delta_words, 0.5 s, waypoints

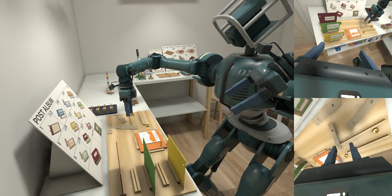R -106 391 814, 6 99 -15, 14 14 98, 40. L 239 204 478, -72 66 23, 27 -4 96, 110. Base. Camera 1269, -2 36 93, 100 4 0

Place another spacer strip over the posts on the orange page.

R left 42 down 5 away 46 tipaway 27 cw 34 tipleft 26 L right 0 B500500500
